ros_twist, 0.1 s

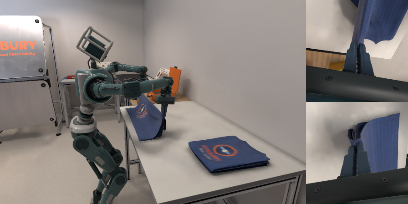R 425 -323 158, -10 0 -99, -99 0 10, 4. L 429 304 158, -10 0 -100, -100 0 10, 4. Base. Camera 42 -1416 581, 27 92 -28, 96 -28 -1

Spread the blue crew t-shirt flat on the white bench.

right_twist: {linear: {x: 0.066, y: -0.001, z: -0.064}, angular: {x: 0.03, y: 0.05, z: 0.02}}
right_gripper: {position: 0.000}
left_twist: {linear: {x: 0.064, y: 0.003, z: -0.065}, angular: {x: -0.03, y: 0.10, z: -0.01}}
left_gripper: {position: 0.000}
cmd_vel: {linear: {x: 0.000, y: 0.000}, angular: {z: 0.00}}
